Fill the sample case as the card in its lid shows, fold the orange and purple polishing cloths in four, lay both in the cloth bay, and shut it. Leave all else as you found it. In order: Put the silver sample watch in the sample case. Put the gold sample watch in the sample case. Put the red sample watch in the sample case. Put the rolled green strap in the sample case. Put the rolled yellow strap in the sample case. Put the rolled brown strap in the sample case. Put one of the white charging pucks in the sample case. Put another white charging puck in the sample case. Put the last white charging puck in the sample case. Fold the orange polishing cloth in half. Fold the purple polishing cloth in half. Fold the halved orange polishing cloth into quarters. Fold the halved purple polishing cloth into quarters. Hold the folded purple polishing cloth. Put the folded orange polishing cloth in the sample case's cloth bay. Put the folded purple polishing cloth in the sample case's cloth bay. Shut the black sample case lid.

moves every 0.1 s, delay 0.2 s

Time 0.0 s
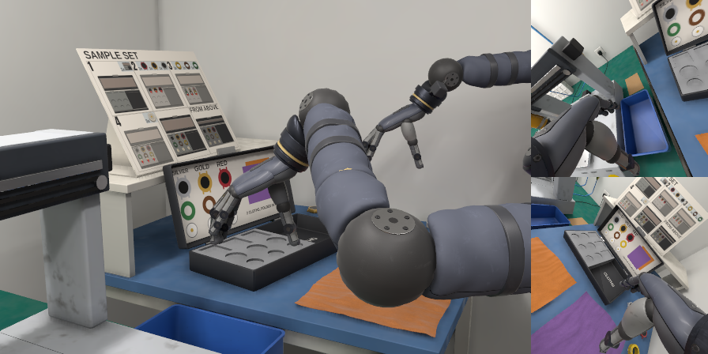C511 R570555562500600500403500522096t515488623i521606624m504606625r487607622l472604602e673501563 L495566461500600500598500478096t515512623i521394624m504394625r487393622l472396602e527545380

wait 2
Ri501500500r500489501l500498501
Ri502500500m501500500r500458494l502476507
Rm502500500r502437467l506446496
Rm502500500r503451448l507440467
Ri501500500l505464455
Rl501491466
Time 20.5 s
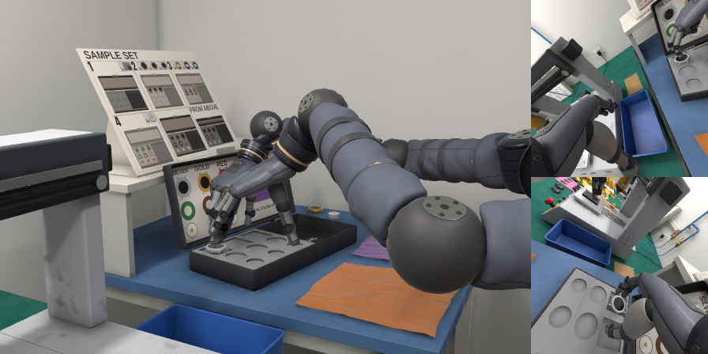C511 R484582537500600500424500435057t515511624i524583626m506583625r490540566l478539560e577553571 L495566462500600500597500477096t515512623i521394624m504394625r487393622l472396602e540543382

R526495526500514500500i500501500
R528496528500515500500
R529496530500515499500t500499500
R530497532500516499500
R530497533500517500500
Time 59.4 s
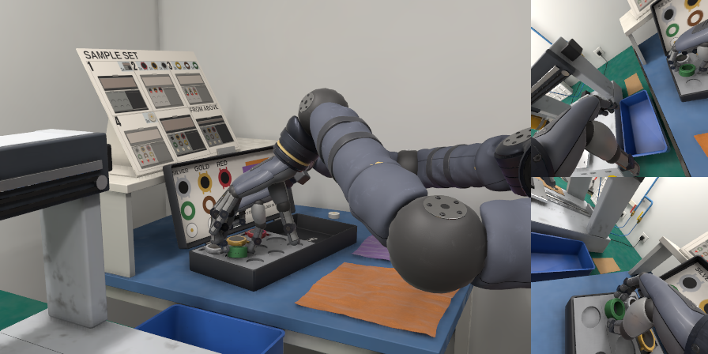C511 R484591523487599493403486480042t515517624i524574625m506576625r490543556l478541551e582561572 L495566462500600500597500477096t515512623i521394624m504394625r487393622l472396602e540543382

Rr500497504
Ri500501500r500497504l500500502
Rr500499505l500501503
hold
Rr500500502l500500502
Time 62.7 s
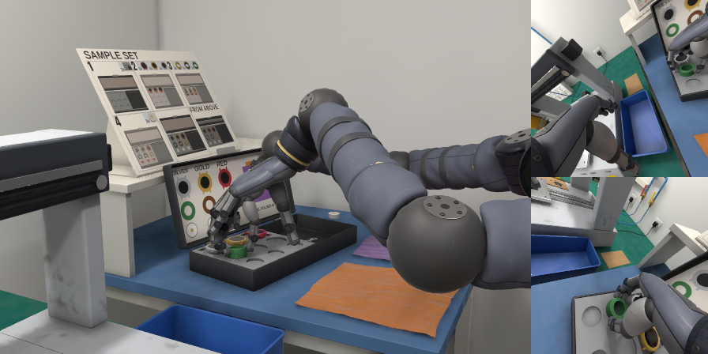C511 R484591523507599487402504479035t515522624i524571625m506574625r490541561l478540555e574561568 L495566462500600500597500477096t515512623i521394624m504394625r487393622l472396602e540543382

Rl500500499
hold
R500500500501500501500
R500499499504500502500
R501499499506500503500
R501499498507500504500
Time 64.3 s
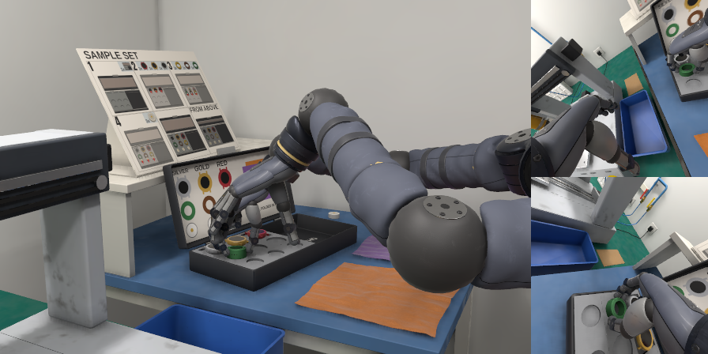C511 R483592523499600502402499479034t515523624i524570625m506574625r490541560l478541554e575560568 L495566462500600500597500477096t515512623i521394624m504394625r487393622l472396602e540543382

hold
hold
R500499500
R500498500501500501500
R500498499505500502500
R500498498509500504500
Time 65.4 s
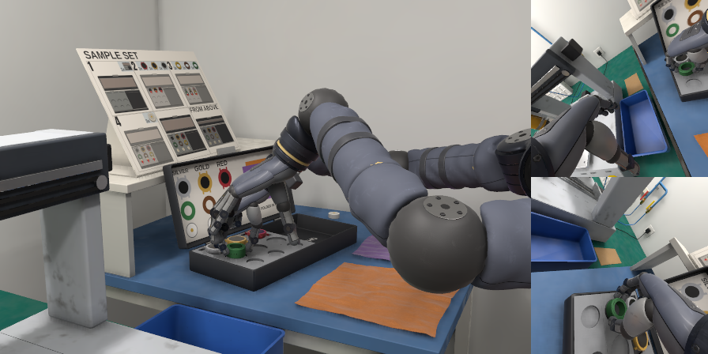C511 R483591522495599511402497479034t514522624i523570625m506574625r490541560l478541554e574560567 L495566462500600500597500477096t515512623i521394624m504394625r487393622l472396602e540543382

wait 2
R500500500
hold
R500501500t501504500i500498500
R500502500
R500502500
R500502500
R500502500
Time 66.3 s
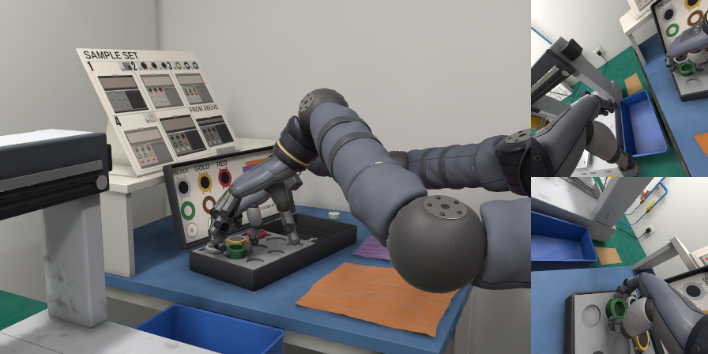C511 R483592522495599511402497479034t515522624i524570626m506573625r490541560l478541554e574561568 L495566462500600500597500477096t515512623i521394624m504394625r487393622l472396602e540543382

R500502500
hold
hold
hold
Rt500502500i500499500m500499500
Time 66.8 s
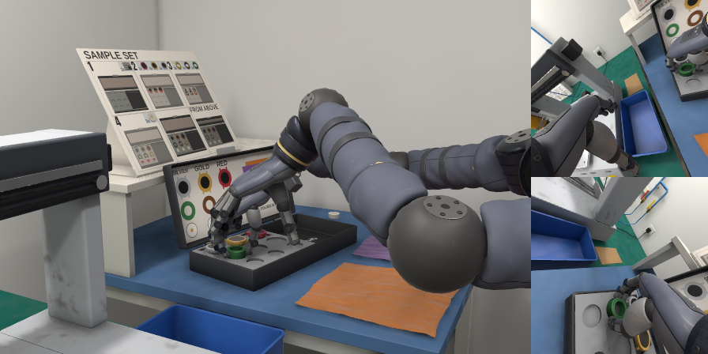C511 R483593522495599511402497479034t515523624i524570626m506574625r490541560l478541554e574561568 L495566462500600500597500477096t515512623i521394624m504394625r487393622l472396602e540543382

Rt500499500i500499500m500499500
Rt500498500i500502500m500501500
Rt500497500i500503500m500503500
Rt500496500i500505500m500504500
Rt500496500i500504500m500504500
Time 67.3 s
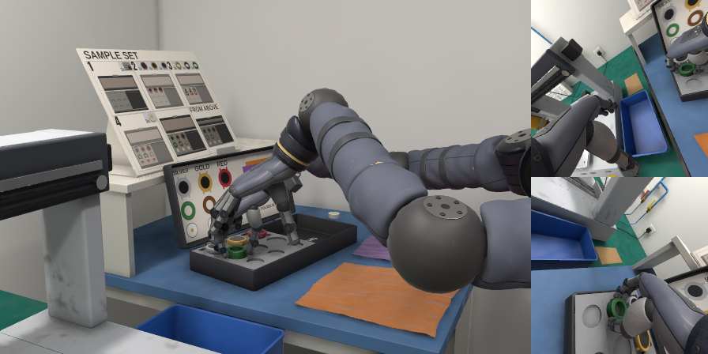C511 R483593522495599511402497479038t515521624i524572626m506575625r490541560l478541554e574561568 L495566462500600500597500477096t515512623i521394624m504394625r487393622l472396602e540543382

Rt500496500m500501500
Rm500499500
Rt501498500
Rt501498500
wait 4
R500488500t500498500i500504500m500502500r500500502l500500502
R501477500t500497500i500505500m500503500r500498503
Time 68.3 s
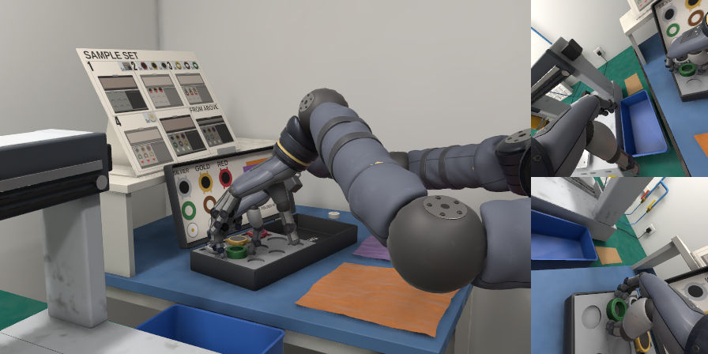C511 R483593522495599511402497479046t515515624i524575626m506577625r490541560l478541554e574561568 L495566462500600500597500477096t515512623i521394624m504394625r487393622l472396602e540543382

R503476502499502500500t500498500r500498503
R507484505498505499500i500502500m500502500r500499503l500500502
R514489513497507499500t500499500
R523492521496508499500t500498500i500502500m500502500r500501502l501499503e524488517
R532493530496509499500
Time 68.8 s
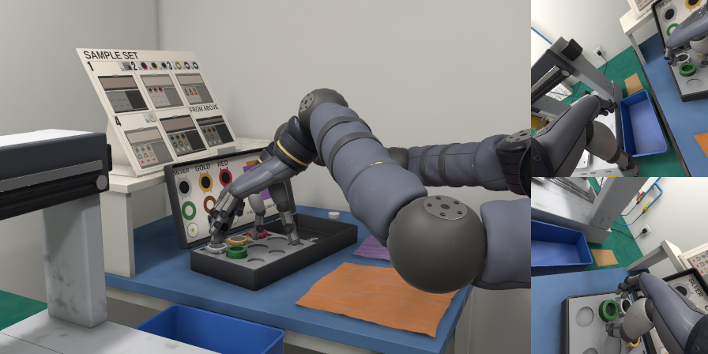C511 R485584524496600509401498484052t515513624i524580626m506580625r490539564l478540557e576558569 L495566462500600500597500477096t515512623i521394624m504394625r487393622l472396602e540543382

R538493535496510498500t500498500i500502500m500502500
R541495537495510498500m500502500
R542497537495510499500
R541499536497512499500
R539499534499514499500
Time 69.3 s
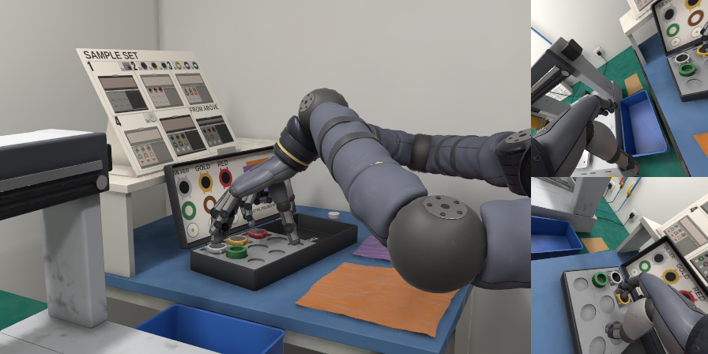C511 R504581541499600501400499501057t515511624i524583626m506583625r490540566l479539559e600548581 L495566462500600500597500477096t515512623i521394624m504394625r487393622l472396602e540543382

R538500533500515499500
R538501533500515499500t500499500i500501500
R539501534500515499500
R539501534500515500500
R539502534500515500500e546479490
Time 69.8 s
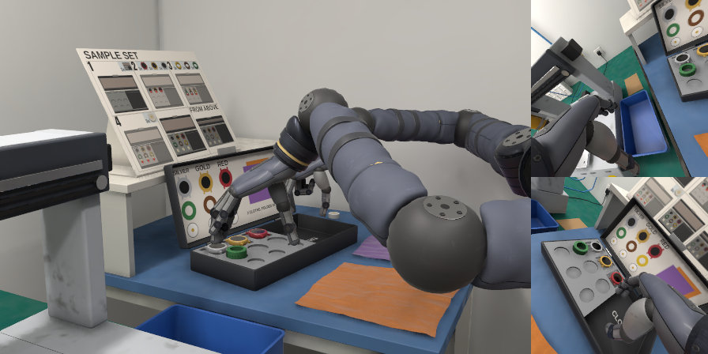C511 R525581559500600500404500527058t515510624i524583626m506583625r490540566l479539559e627533582 L495566462500600500597500477096t515512623i521394624m504394625r487393622l472396602e540543382

R539502534500515500500
R539502535500515499500
R538502534500515499500
R537502534500515500500
R536503533500515500500
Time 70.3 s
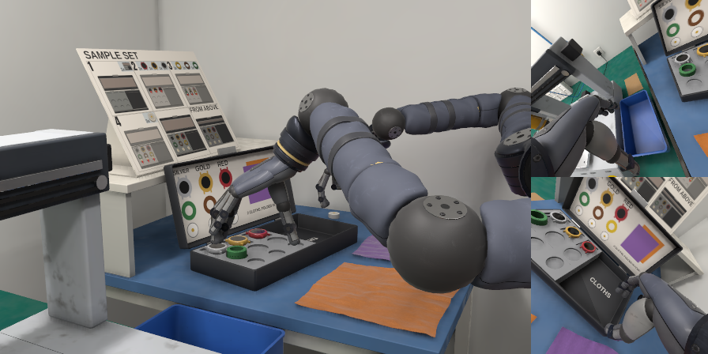C511 R546582577500600500415500553058t515510624i524584626m506583625r490540566l479539559e649523575 L495566462500600500597500477096t515512623i521394624m504394625r487393622l472396602e540543382

R535504533501514499500
R533505532501512499500
R532507531500511500500
R530509529500511500500e518499489
R528510528500510500500e513502492
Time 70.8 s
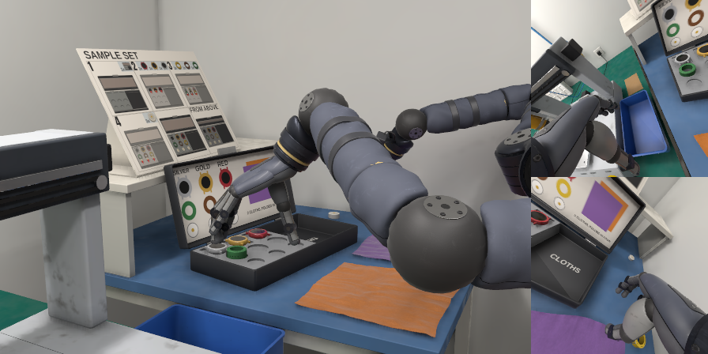C511 R565584594500600500431500572058t515510624i524584626m506583625r490540566l479539559e662518567 L495566462500600500597500477096t515512623i521394624m504394625r487393622l472396602e540543382

R526511527500509500500e509502494
R525511525500509499500e508501495
R523511523501509499500
R520511520501507500500
R517509518500506500500
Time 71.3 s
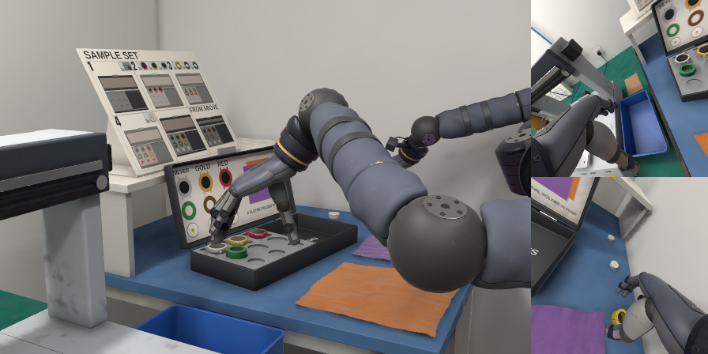C511 R579590609500600500445500583058t515510624i524584626m506583625r490540566l479539559e667519563 L495566462500600500597500477096t515512623i521394624m504394625r487393622l472396602e540543382

R511505511500504500500
hold
hold
hold
hold
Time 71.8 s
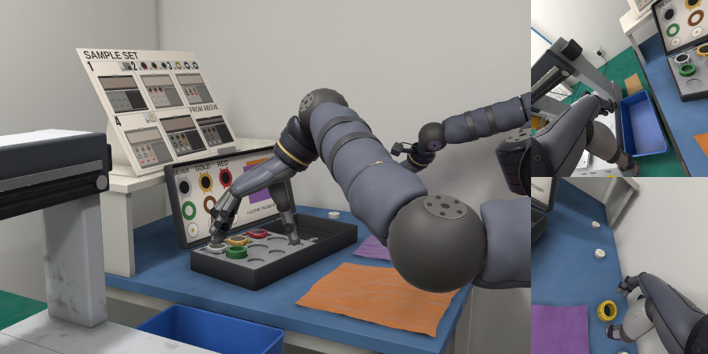C511 R586593615500600500451500587058t515510624i524584626m506583625r490540566l479539559e668519563 L495566462500600500597500477096t515512623i521394624m504394625r487393622l472396602e540543382

hold
R500503500
R499507500t500502500m500499500
R499510500t500501500i500499500
R499512500i500500499
R500512500t500505500i499498500m500498500l500500499
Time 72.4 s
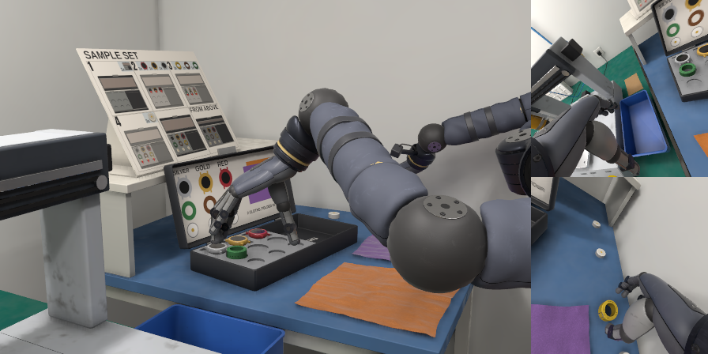C511 R585595615500600500451500587058t515511624i524584626m506583625r490540566l479539559e667520563 L495566462500600500597500477096t515512623i521394624m504394625r487393622l472396602e540543382

R500512499t500501500i499500500m500499500l500499500
R499510499i500499500
R499509500t500499500l500500501
hold
hold
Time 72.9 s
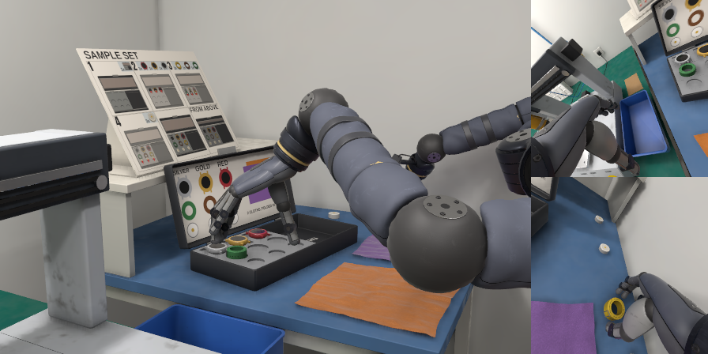C511 R585601615500600500451500587054t515512624i523582625m506582625r490540566l479539559e666522565 L495566462500600500597500477096t515512623i521394624m504394625r487393622l472396602e540543382

R500500499
hold
Rt500504500i500496500m500496500
Rt500505500i500495500m500495500
Rt500505500i500495500m500495500
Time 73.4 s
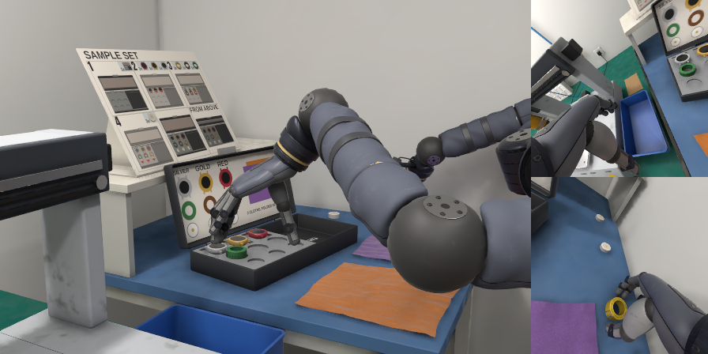C511 R585602615500600500451500587054t515512624i524582625m506581625r490540566l479539560e666522565 L495566462500600500597500477096t515512623i521394624m504394625r487393622l472396602e540543382

Rt500504500i500495500m500495500
Rt500504500i500495500m500495500
Rt500504500i500495500m500495500
Rt500504500i500495500m500495500
Rt500499500i500495500m500500499
